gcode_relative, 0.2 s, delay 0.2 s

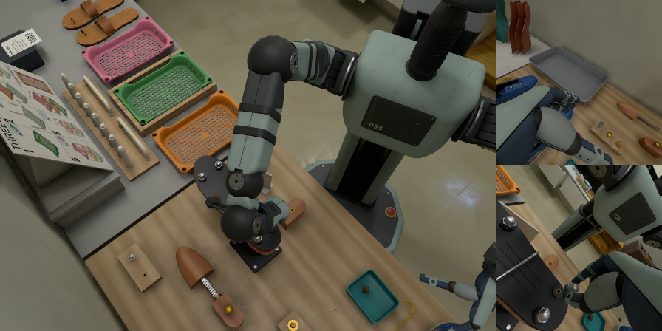R 459 -175 228, 3 -1 -100, -93 37 -3, 5, tips 13 27 104, 13 53 105, 6 37 54, -9 36 48. L 529 157 355, 24 -75 -61, -78 -52 33, 81, tips 13 10 103, 18 -89 104, 3 -89 105, -11 -90 102. Base. Camera 775 -75 1093, -43 -21 -88, -43 90 0

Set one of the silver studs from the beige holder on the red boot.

T1 G91 G1 X-0.3 Y0.3 Z-0.8 A0.0 B0.0 C0.0 S0.0
